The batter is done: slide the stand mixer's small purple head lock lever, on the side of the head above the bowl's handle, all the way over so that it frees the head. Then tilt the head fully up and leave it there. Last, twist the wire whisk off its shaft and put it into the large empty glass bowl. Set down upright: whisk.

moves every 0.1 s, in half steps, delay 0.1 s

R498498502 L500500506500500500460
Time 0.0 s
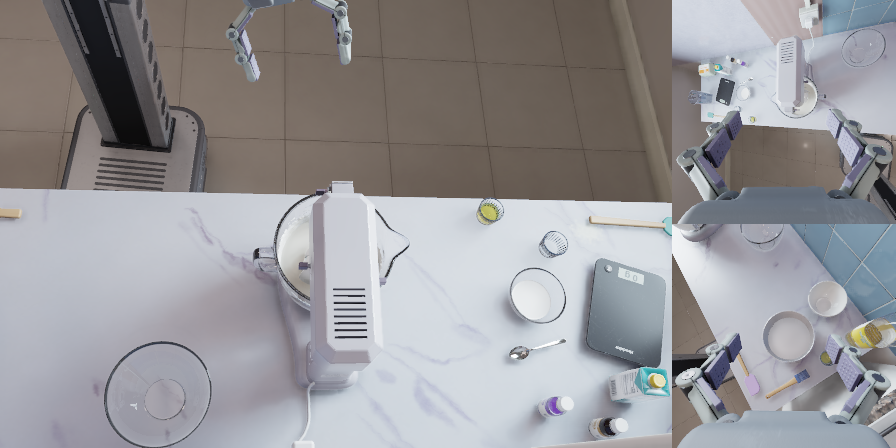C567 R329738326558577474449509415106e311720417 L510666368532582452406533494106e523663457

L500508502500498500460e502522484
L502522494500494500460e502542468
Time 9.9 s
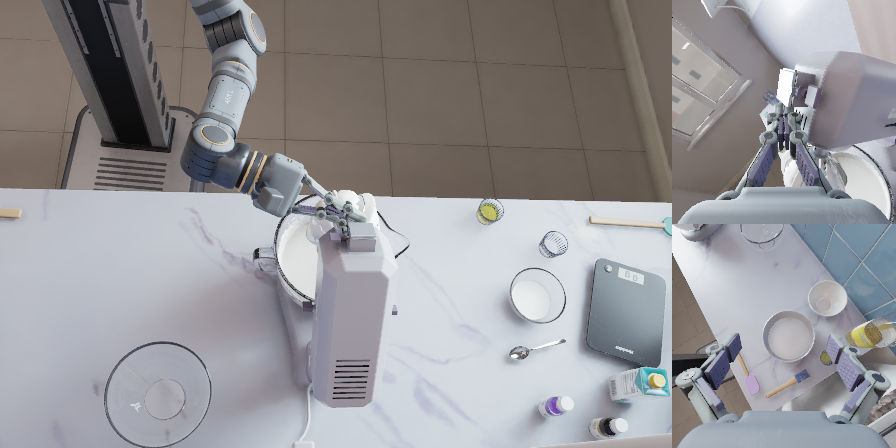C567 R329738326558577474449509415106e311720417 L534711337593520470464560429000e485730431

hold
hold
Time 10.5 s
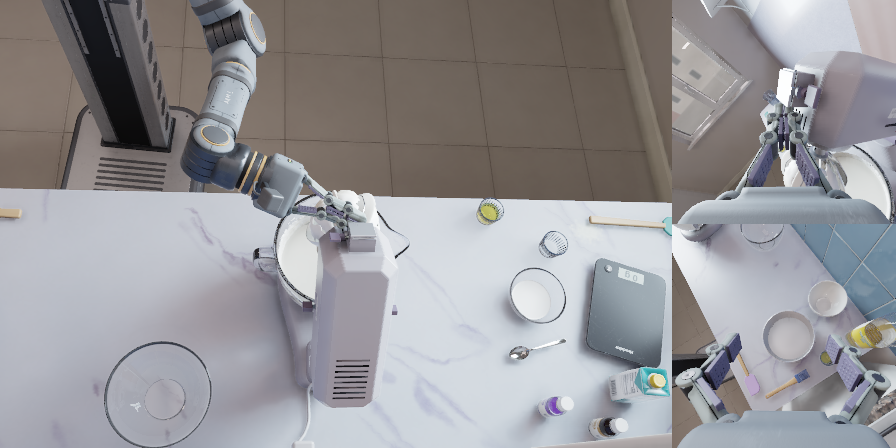C567 R329738326558577474449509415106e311720417 L534711337593520470464560429000e485730431

hold
hold
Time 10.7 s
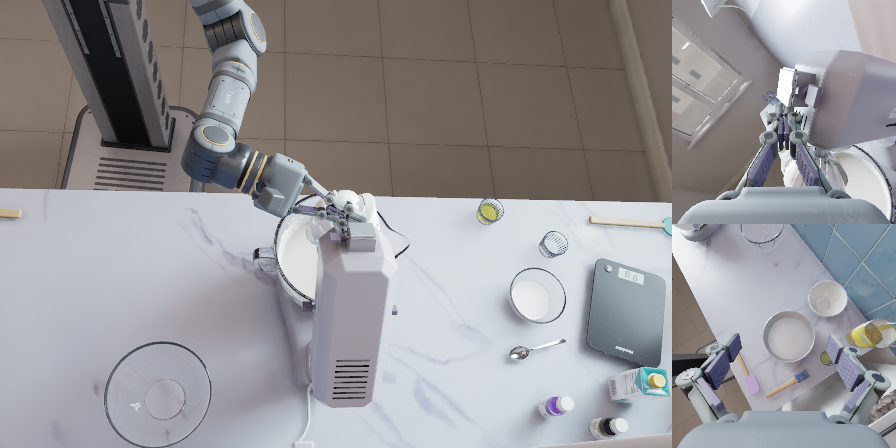C567 R329738326558577474449509415106e311720417 L534711337593520470464560429000e485730431

hold
L494504514
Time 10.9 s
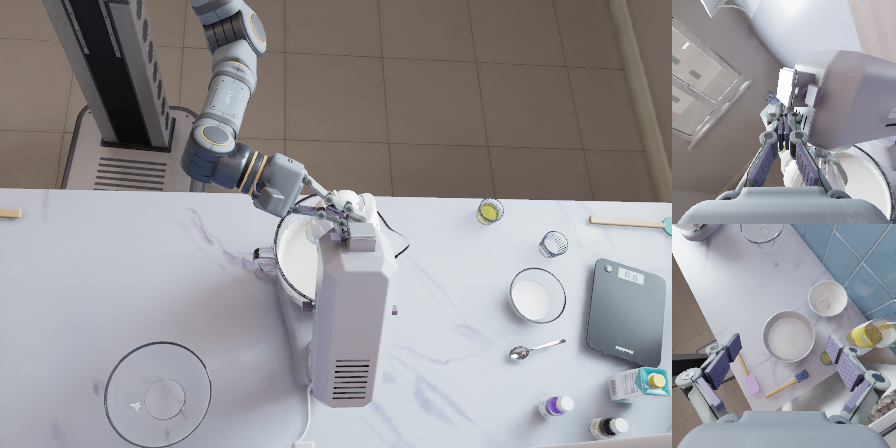C567 R329738326557577474449509415106e311720417 L534711337593520470464560429000e485730431

L484510528500500498510
L464516546500502492507
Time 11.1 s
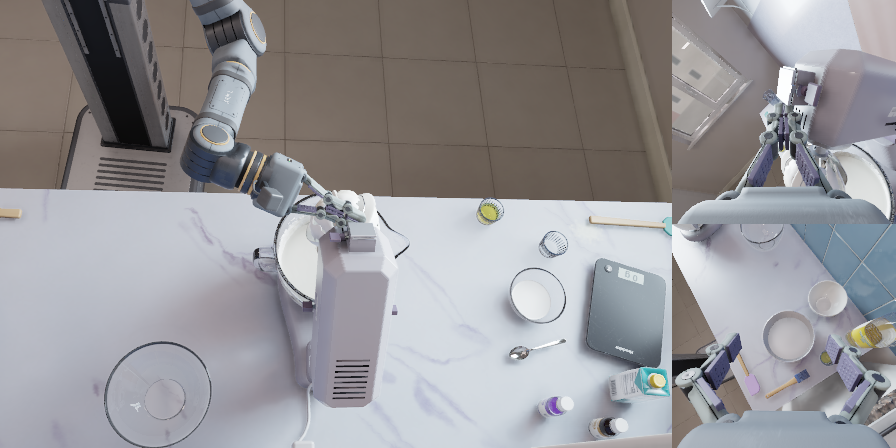C567 R329738326558577474449509415106e311720417 L533712339593520470464561429000e485731432

L444520556500504484511
L438530558498506472500
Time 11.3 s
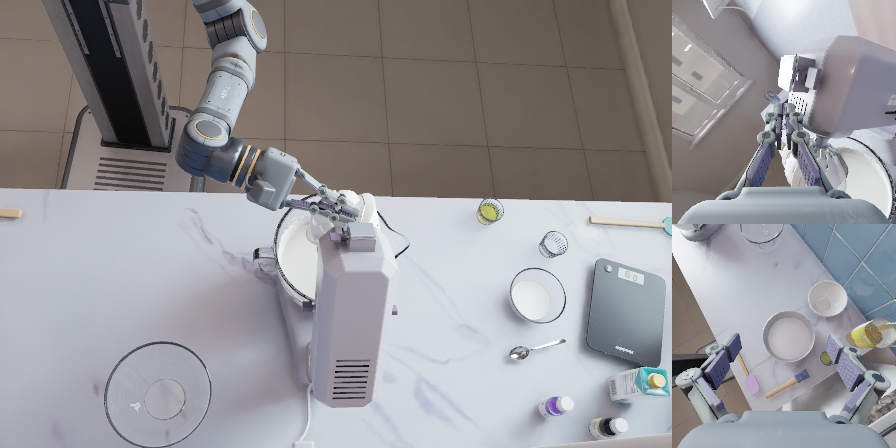C567 R329738326557577474449509415106e311720417 L530714342593518469465561429007e485732434

L444542554498508464514
L452560548500512458500
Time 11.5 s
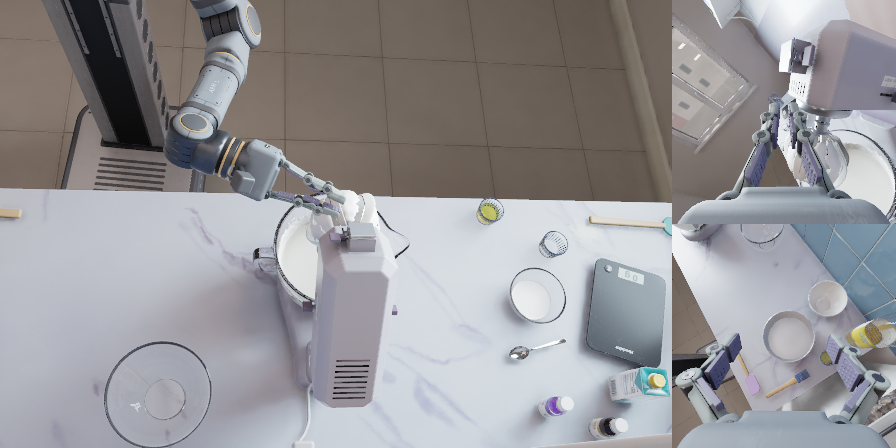C567 R329738326557577474449509415106e311720417 L525716347594510467469564430014e482736440

L456576542502514456509
L460590538504516458500
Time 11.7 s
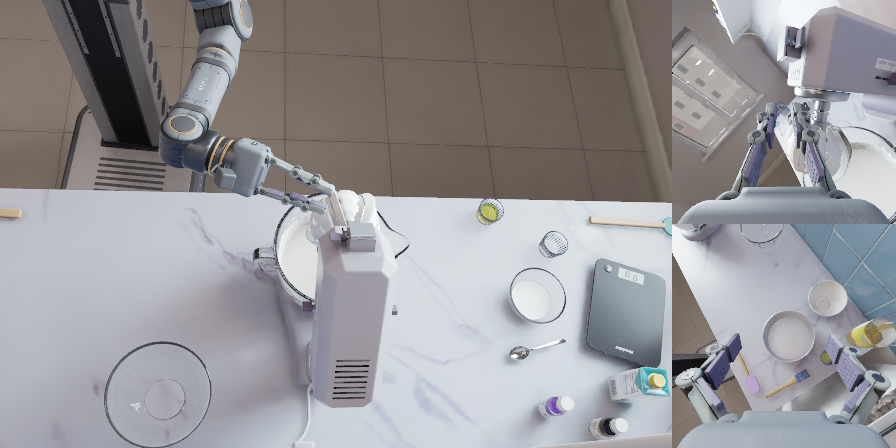C567 R329738326558577474449509415106e311720417 L521721350593498464474567431021e479740448

L464596536504518458510
L468596534504520458500
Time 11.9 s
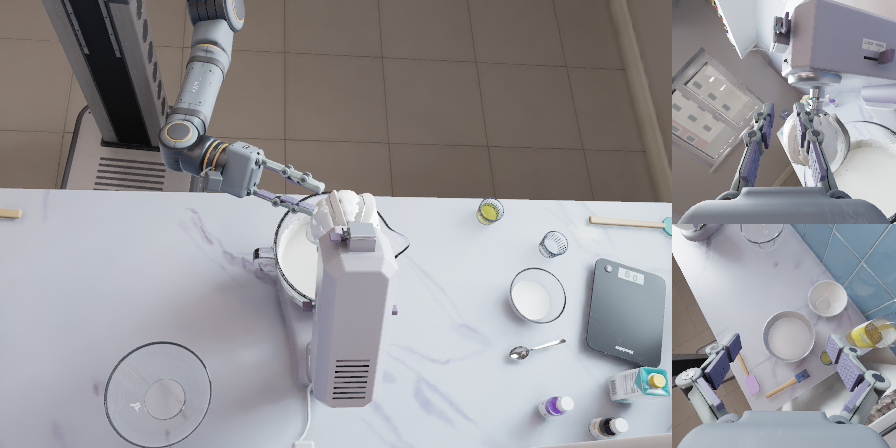C567 R329738326558577474449509415106e311720417 L518729353591487460480571432029e474743456

L472596534504520460509
L480594532504520462500
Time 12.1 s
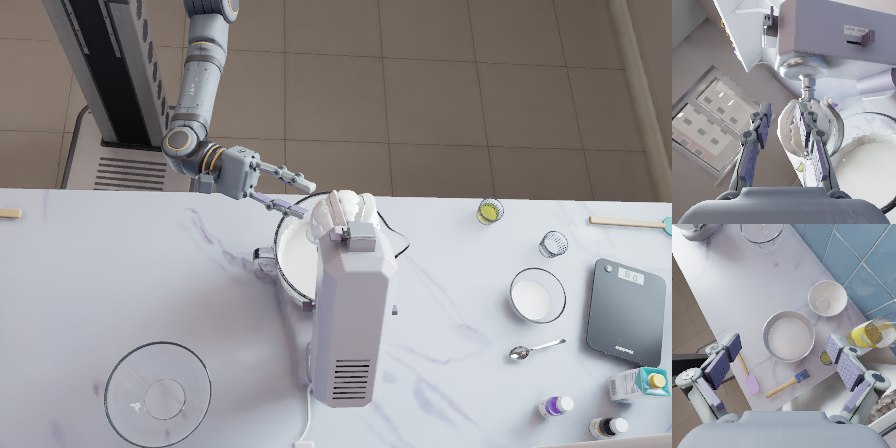C567 R329738326558577474449509415106e311720417 L515737356586477454485574434036e471744462

L486588530506518464504
L494572524504514470500
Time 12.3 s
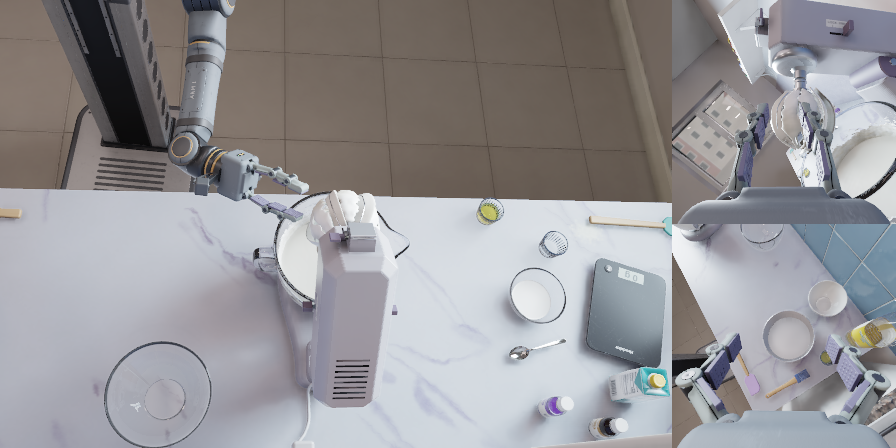C567 R329738326558577474449509415106e311720417 L513748359579466448491577436044e469744467

L498552518504510478500
L500528512502506488500
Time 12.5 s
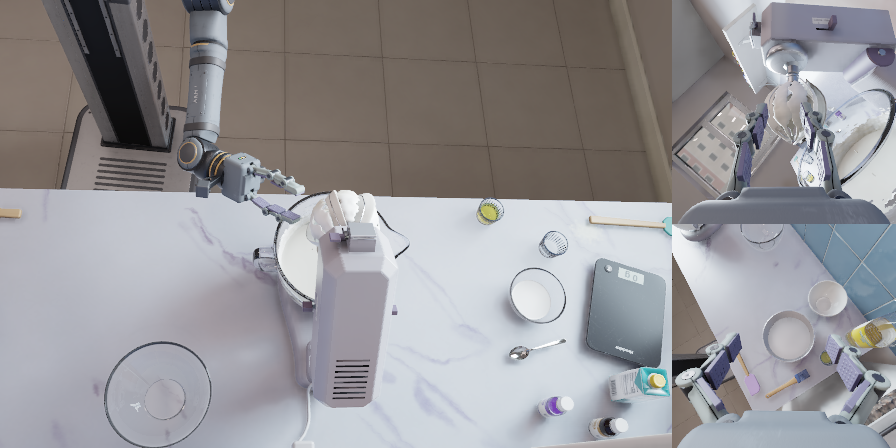C567 R329738326557577474449509415106e311720417 L513753361574461445495578438044e469745468

L500512506
hold
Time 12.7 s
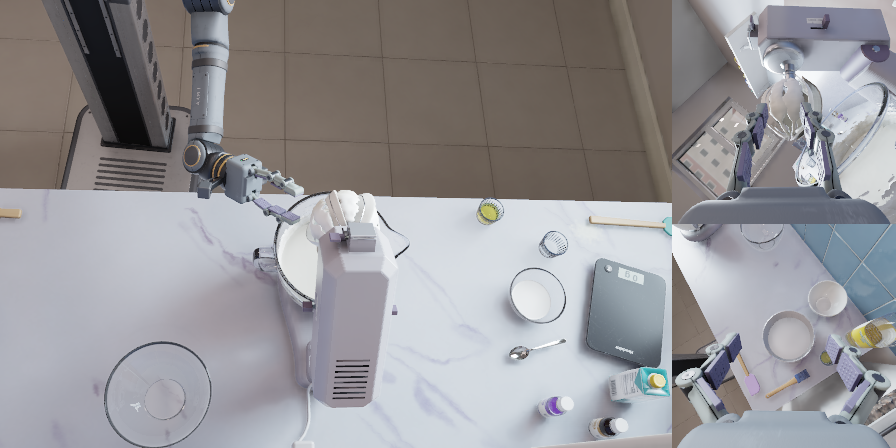C567 R329738326557577474449509415106e311720417 L513754361572459444496578438044e469744468

hold
L500496502500500500500
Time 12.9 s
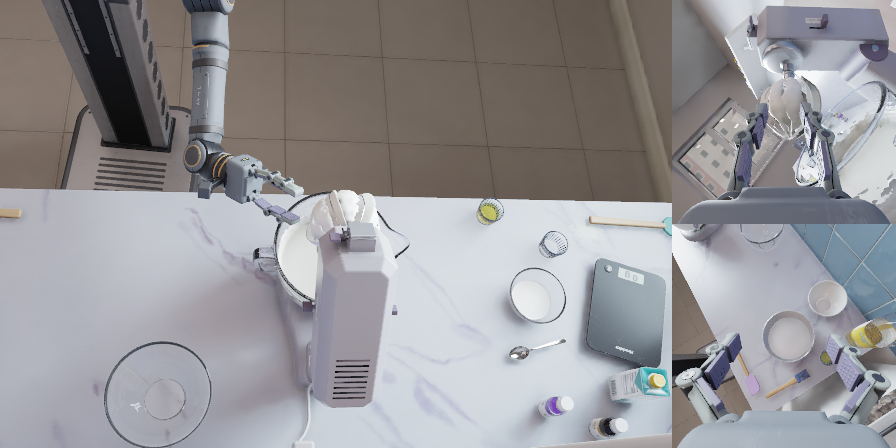C567 R329738326558577474449509415106e311720417 L513755361572459444496578438044e469744468

hold
L500498502
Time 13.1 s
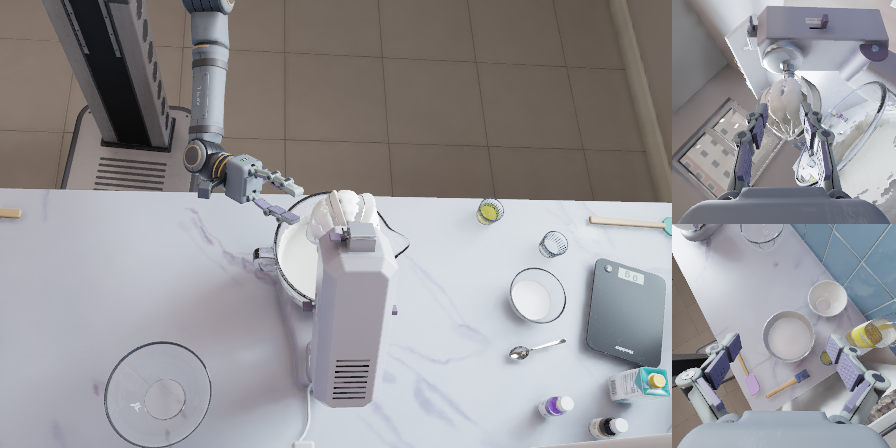C567 R329738326558577474449509415106e311720417 L513755361572459444496579438044e469744468

L502498502
L510492496
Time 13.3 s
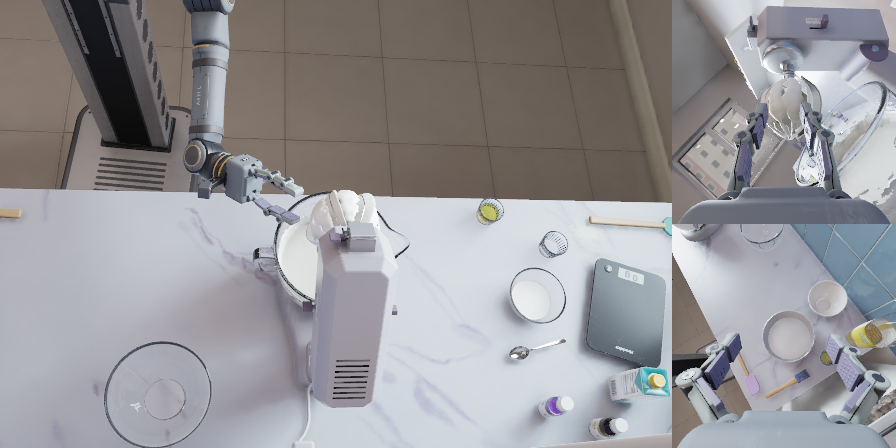C567 R329738326558577474449509415106e311720417 L513755361572459444496579438044e469744468

L520486488
L528480482
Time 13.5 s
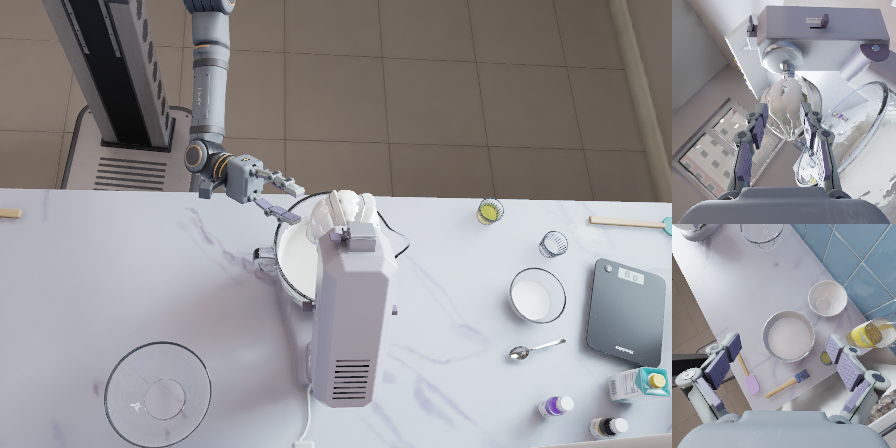C567 R329738326558577474449509415106e311720417 L513754361572459444496579438044e470744468

L530480478
L530480478
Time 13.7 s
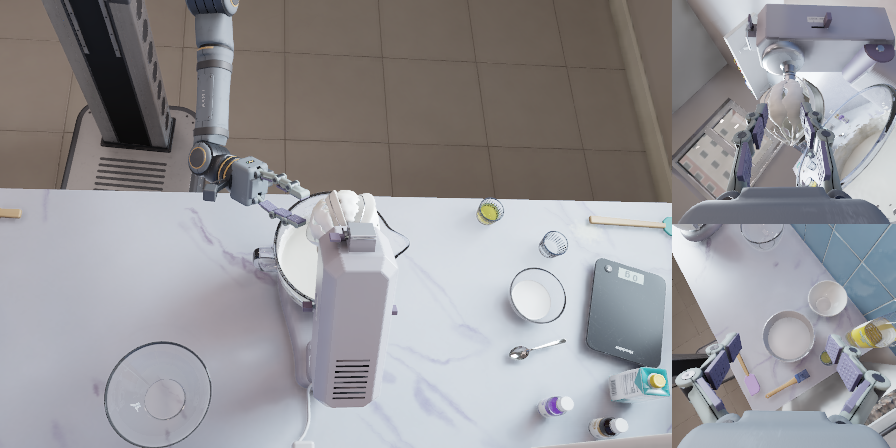C567 R329738326558577474449509415106e311720417 L516753359572459444496579438044e471744466

L528480480
L528482482
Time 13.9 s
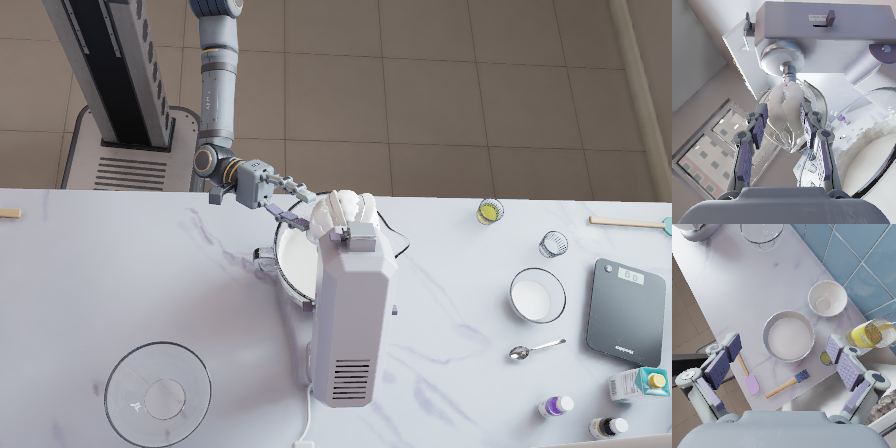C567 R329738326558577474449509415106e311720417 L519751356572459444496578438044e474743464

L524484484
L516488490
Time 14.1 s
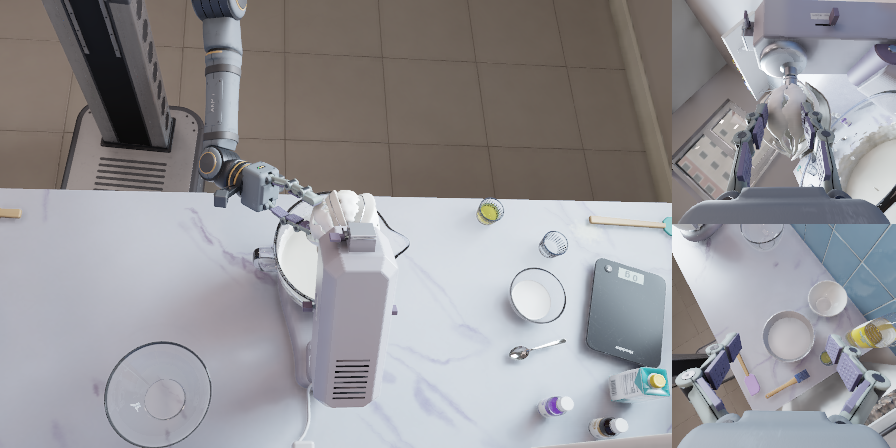C567 R329738326558577474449509415106e311720417 L521750355572459444496579438044e475743463

L508492496
hold
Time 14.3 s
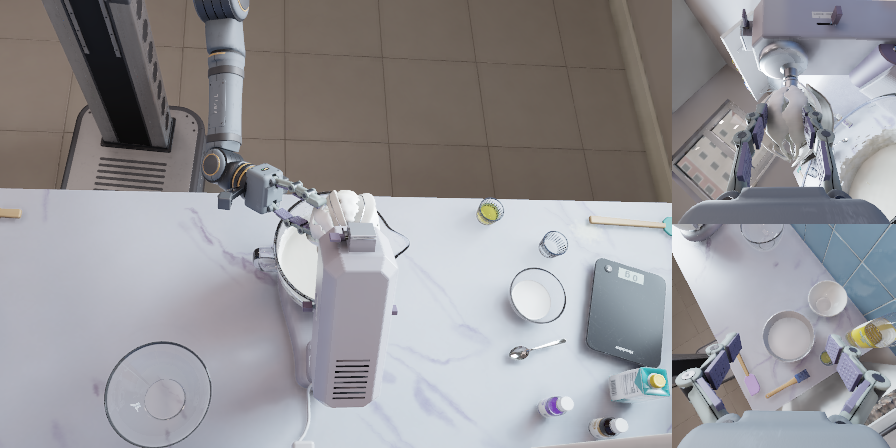C567 R329738326558577474449509415106e311720417 L522749354572459444496579438044e476742462

hold
L500498502498500500460
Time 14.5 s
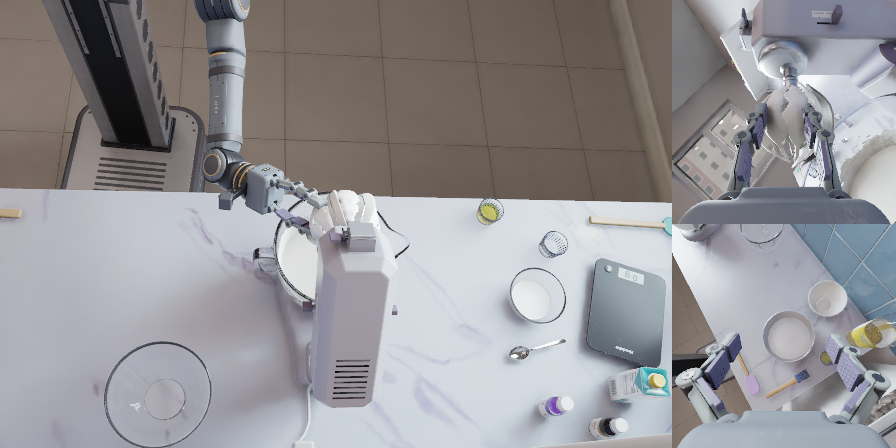C567 R329738326558577474449509415106e311720417 L522749354572459444496579438044e476742462

L500498502498500500460
L500498502500500500460
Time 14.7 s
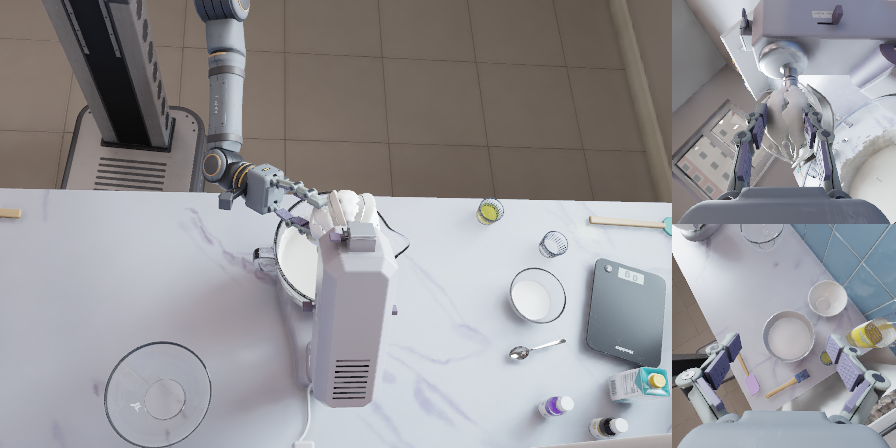C567 R329738326558577474449509415106e311720417 L522749354572459444496578438039e476742462

L500498504500500500461
hold
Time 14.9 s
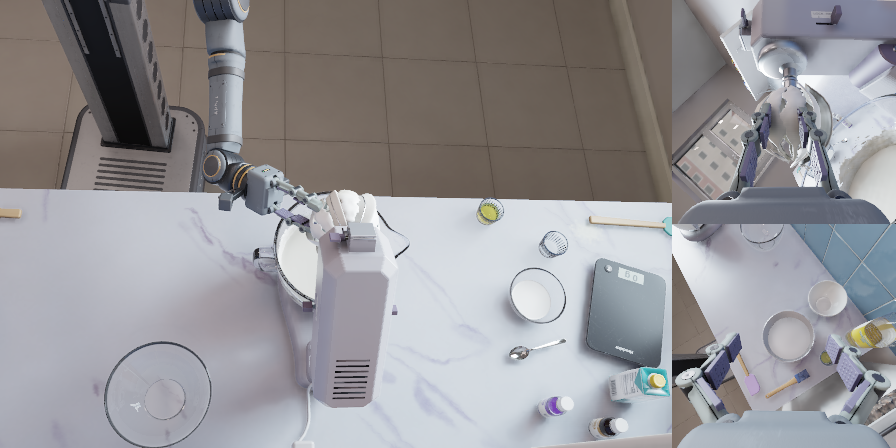C567 R329738326557577474449509415106e311720417 L522749354572459444496578438031e476742462

hold
hold
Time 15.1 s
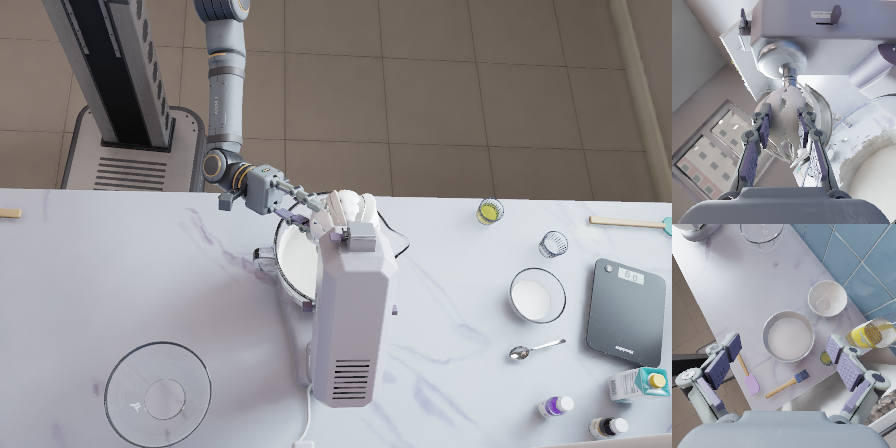C567 R329738326558577474449509415106e311720417 L522749354572460444496579438031e476742462

L500496504
hold
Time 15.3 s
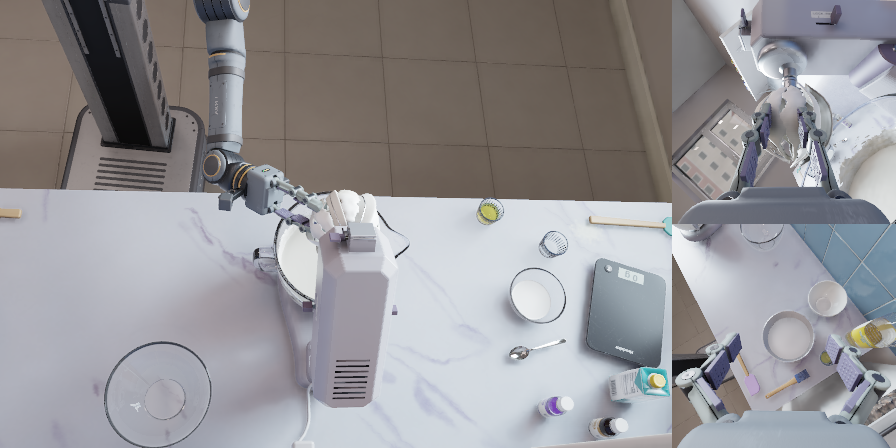C567 R329738326558577474449509415106e311720417 L522749354572460444496579438031e476742462

hold
hold
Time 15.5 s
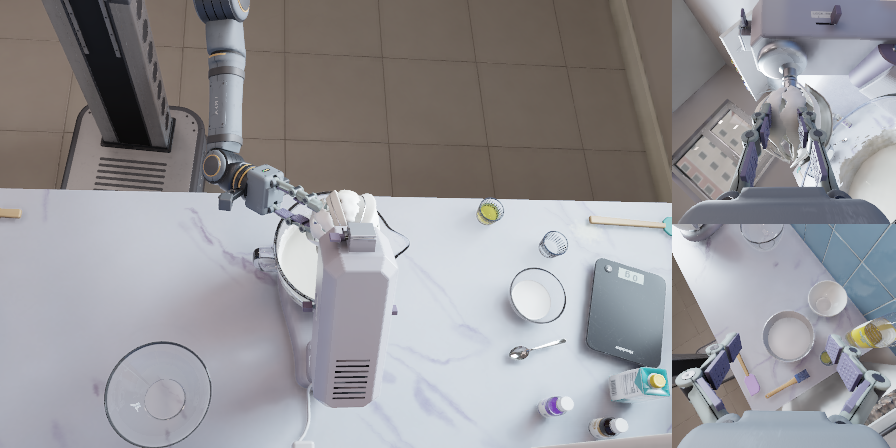C567 R329738326557577474449509415106e311720417 L522749354572460444496579438031e476742462

hold
hold
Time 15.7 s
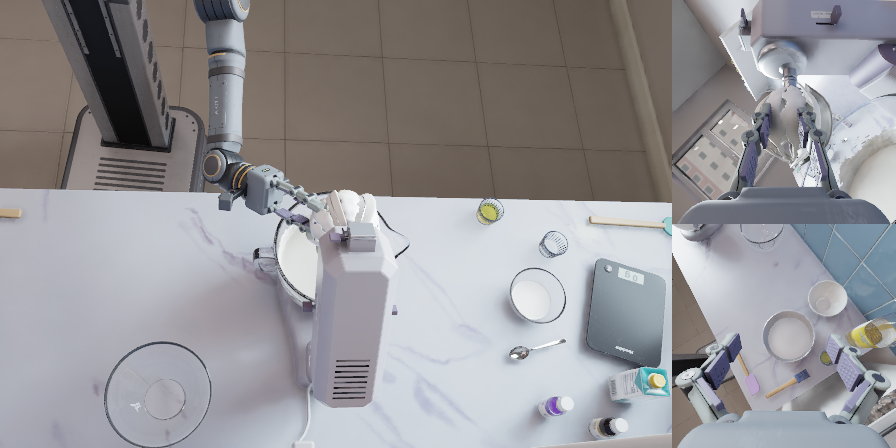C567 R329738326558577474449509415106e311720417 L522749354572460444496579438031e476742462

hold
hold
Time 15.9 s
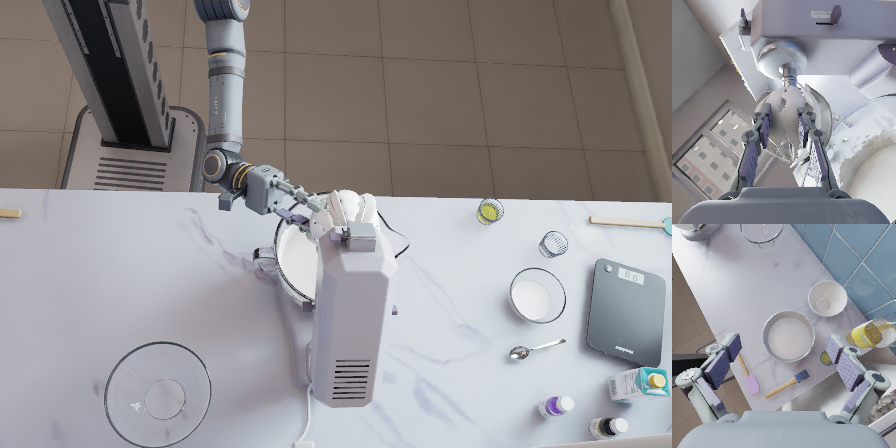C567 R329738326558577474449509415106e311720417 L522749354572460444496579438031e476742462

hold
hold
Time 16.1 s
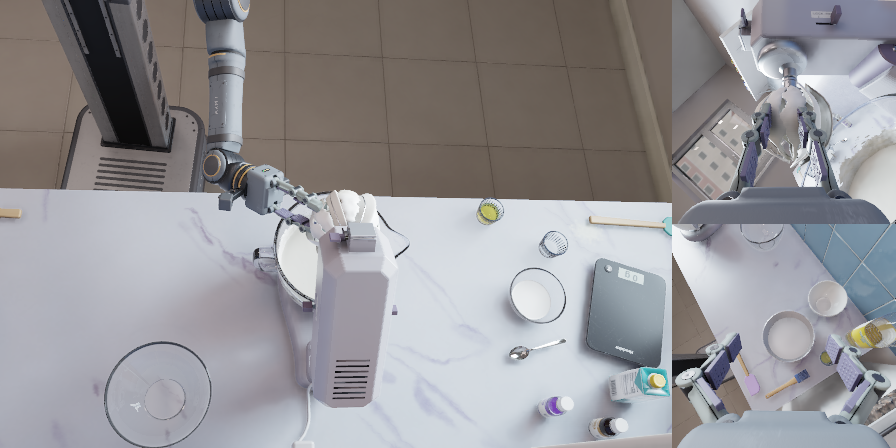C567 R329738326558577474449509415106e311720417 L522749354572460444496579438031e476742462

L500496506
L500494506498502502500
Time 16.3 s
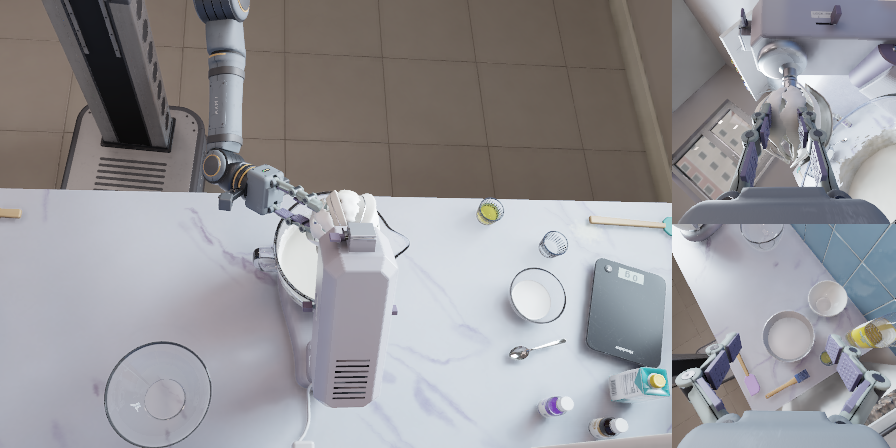C567 R329738326558577474449509415106e311720417 L522749354572460444496579438031e476742462

L502492508498506506500
L502490510498510512500
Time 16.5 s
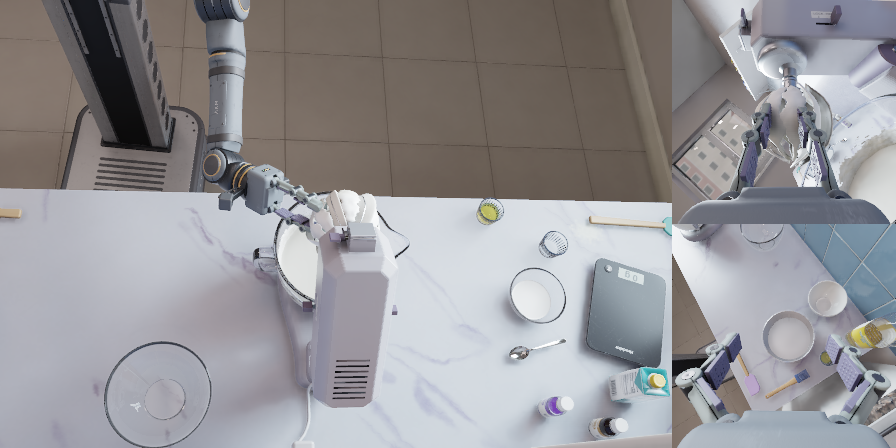C567 R329738326558577474449509415106e311720417 L522749354572460444495578438031e476742462

L504486512498516518500
L506484514498518522500
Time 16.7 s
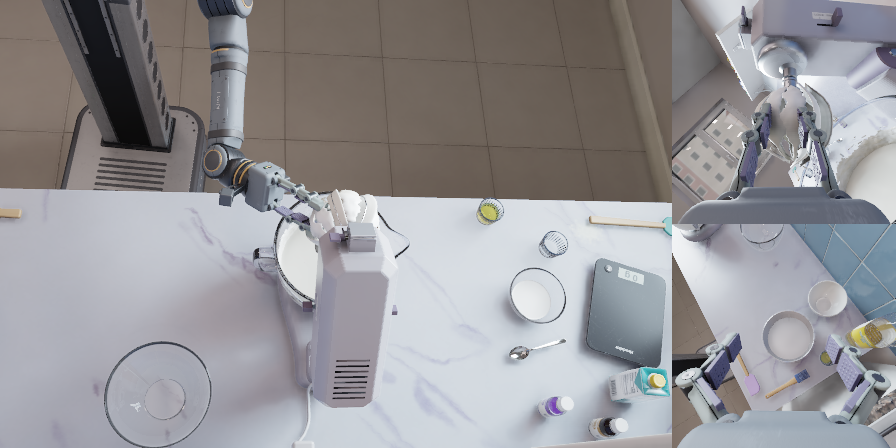C567 R329738326558577474449509415106e311720417 L523749354572463441490578438031e478742464

L508484514498520524500
L508484514498520526500
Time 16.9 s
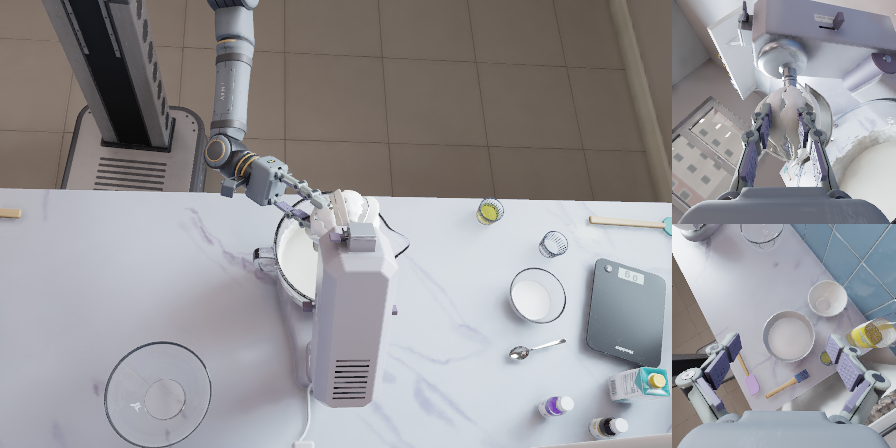C567 R329738326558577474449509415106e311720417 L523748355571468437481577439031e481740468

L508484514498522526500
L510484514498522526500
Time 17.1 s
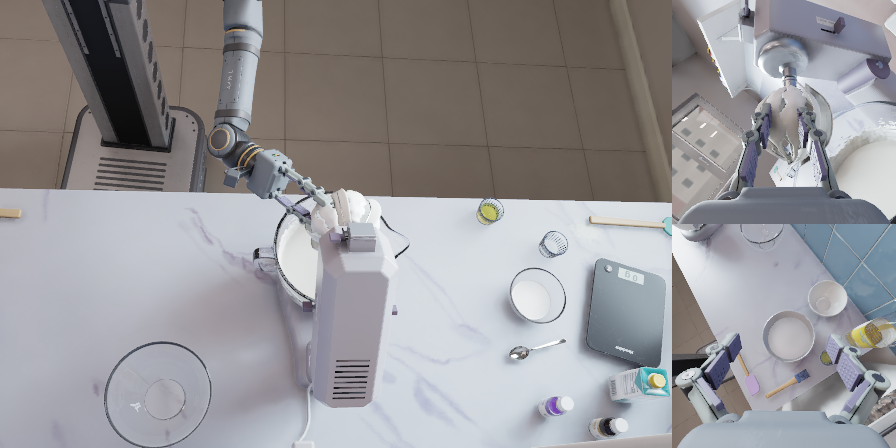C567 R329738326558577474449509415106e311720417 L524747356569474433471575441031e485737471

L510484514496522526500
L510484514496520526500
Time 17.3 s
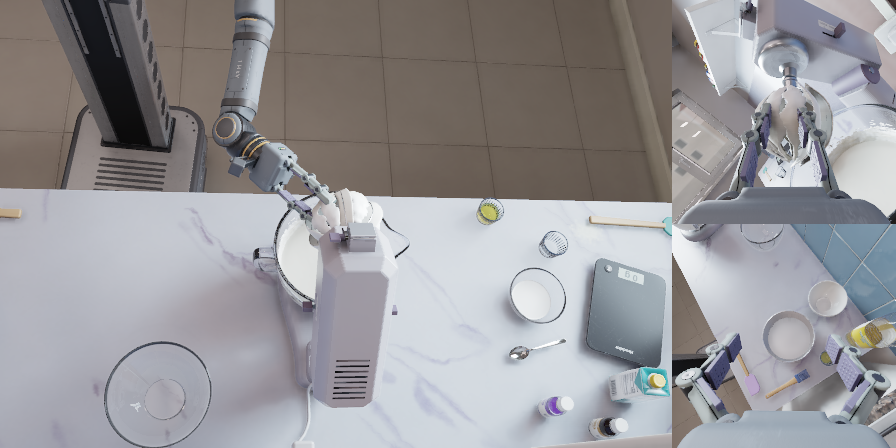C567 R329738326558577474449509415106e311720417 L525745357566481427459571443031e495730476

L510486512498520524500
L510486512498518522500
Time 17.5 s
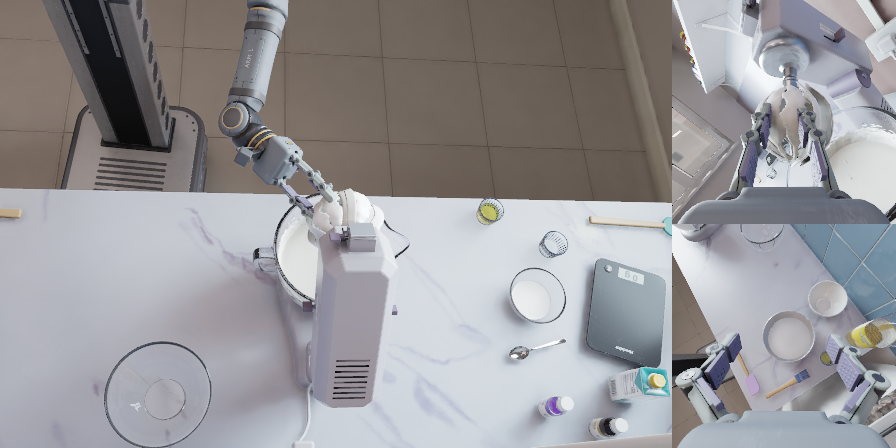C567 R329738326558577474449509415106e311720417 L526745357563484424452568445031e498727477

L506488510498514518500
L504496514498510512500
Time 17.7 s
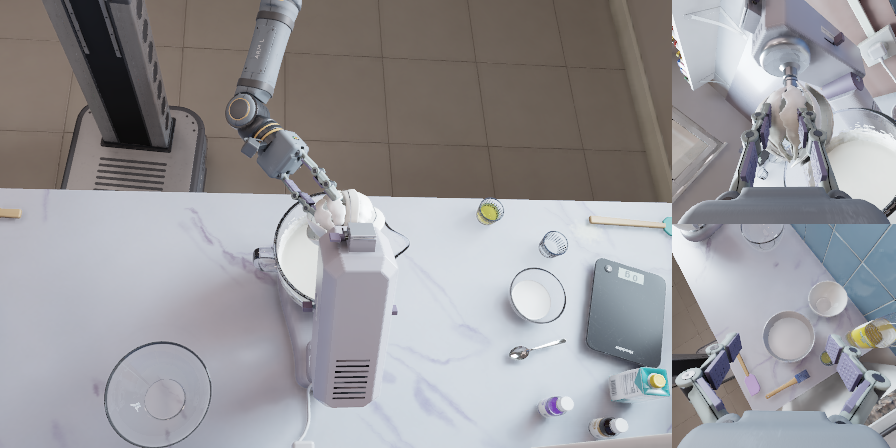C567 R329738326558577474449509415106e311720417 L527744359559489420443564449031e507717477

L500504518
L500510522498502502500
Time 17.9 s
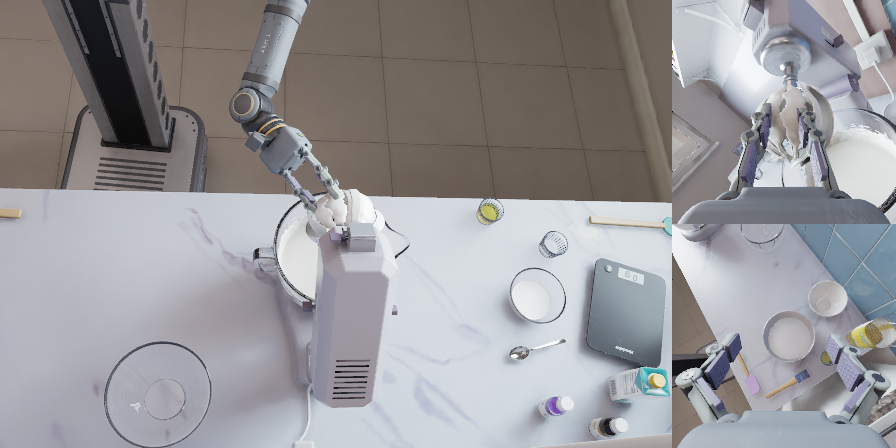C567 R329738326557577474449509415106e311720417 L527744359558490419440562450031e509715477

L498510522
L498506518
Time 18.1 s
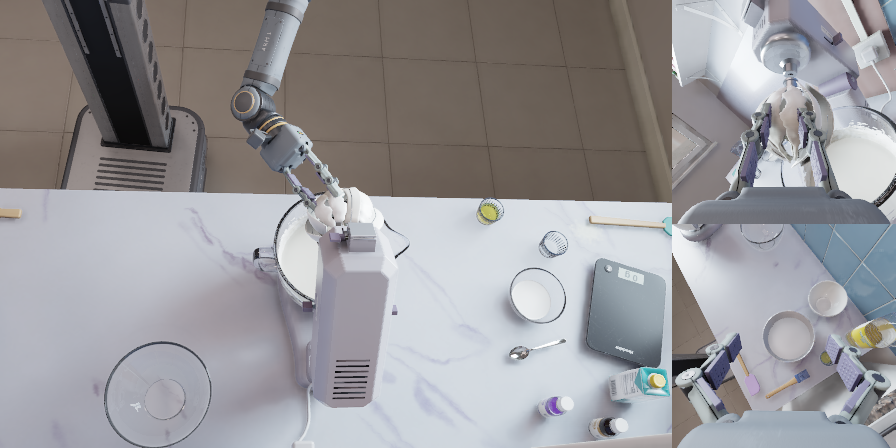C567 R329738326557577474449509415106e311720417 L527746361558490419440562450031e509713478

hold
hold
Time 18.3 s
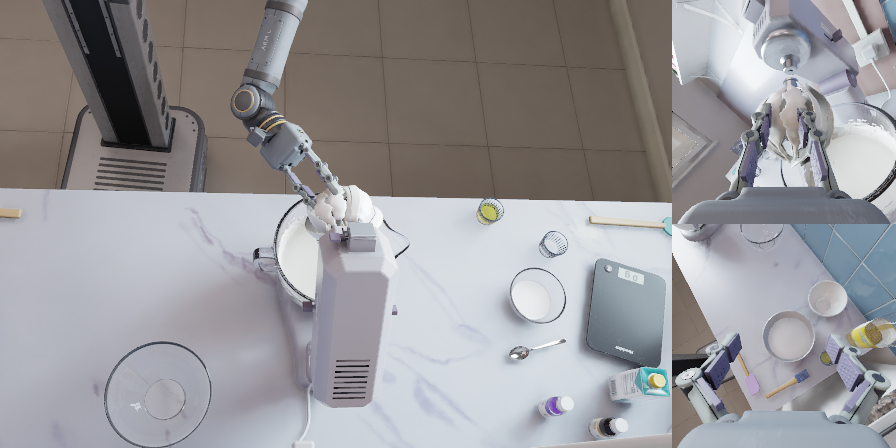C567 R329738326557577474449509415106e311720417 L527746362558490419440562450031e509713479

hold
hold
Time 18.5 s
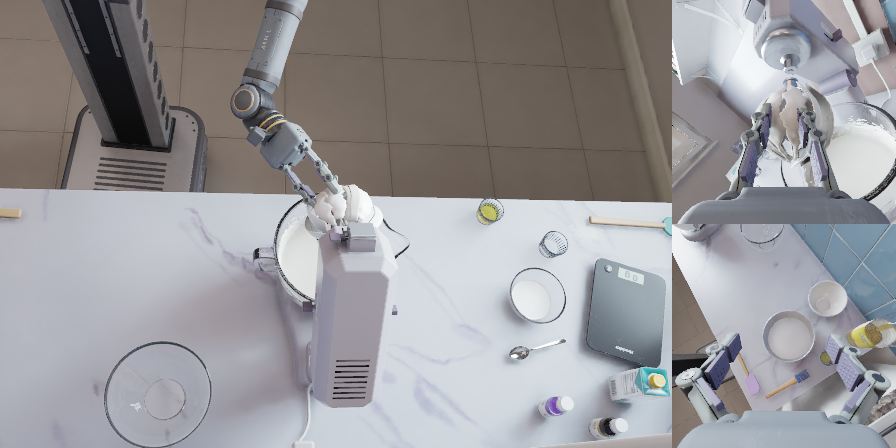C567 R329738326557577474449509415106e311720417 L527746362558490419440562450031e509713479

hold
hold
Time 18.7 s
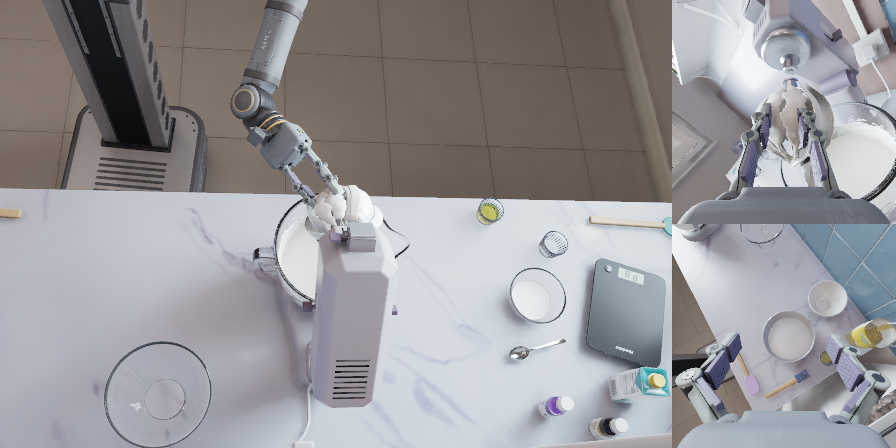C567 R329738326557577474449509415106e311720417 L527746362558490419440562450031e509713479

hold
L498496504
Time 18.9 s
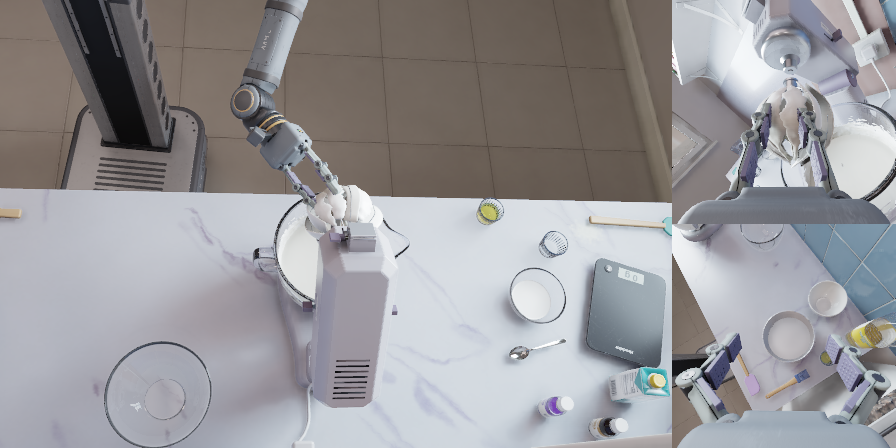C567 R329738326557577474449509415106e311720417 L527746362558490419440562450031e509713479

hold
hold
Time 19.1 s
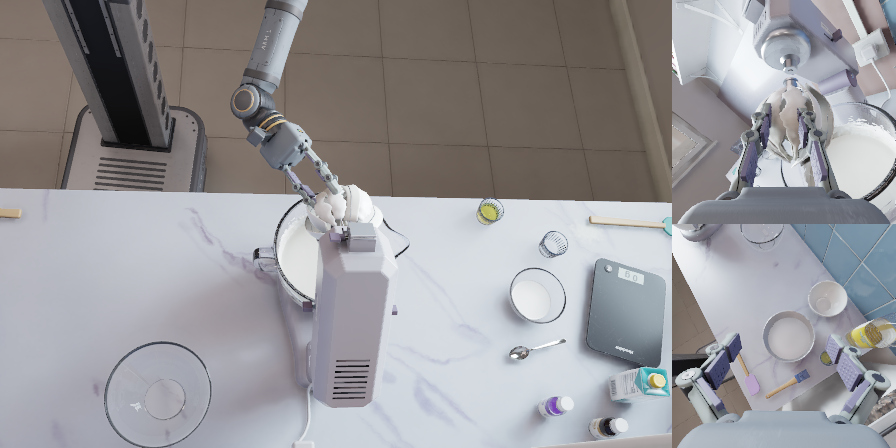C567 R329738326557577474449509415106e311720417 L527746362558490419440562450031e509713479

hold
hold
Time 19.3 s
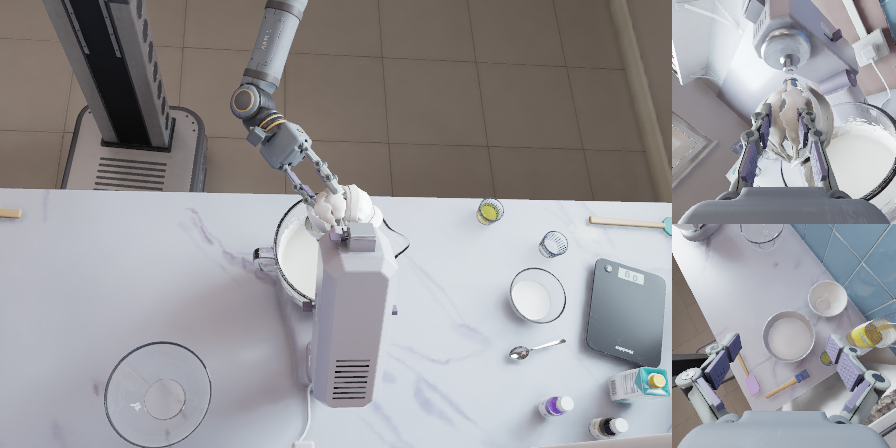C567 R329738326557577474449509415106e311720417 L527746362558490419440562450031e509713479

hold
hold
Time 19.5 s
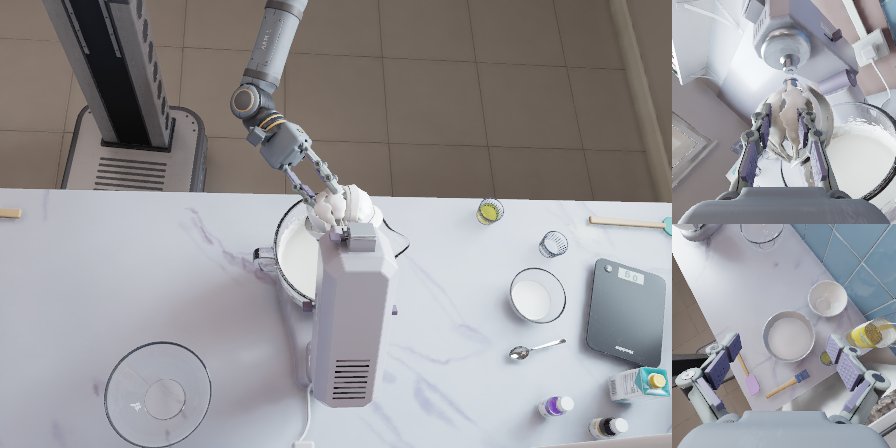C567 R329738326557577474449509415106e311720417 L527746362558490419440562450031e509713479

hold
hold
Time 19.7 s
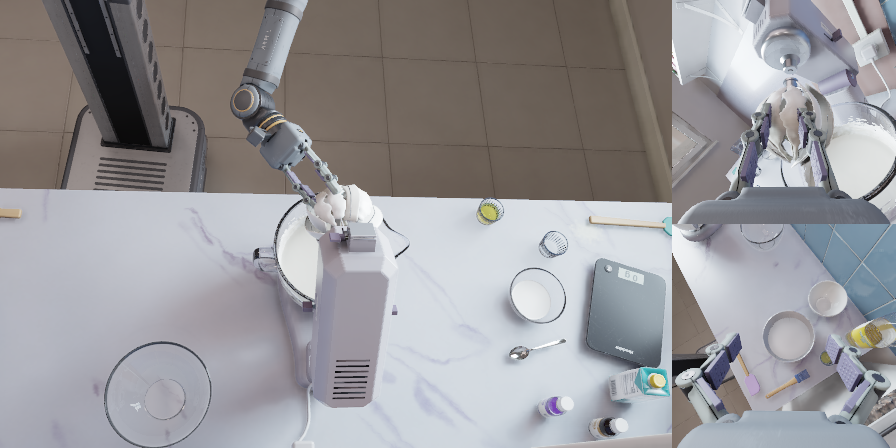C567 R329738326557577474449509415106e311720417 L527746362558490419440562450031e509713479

hold
hold
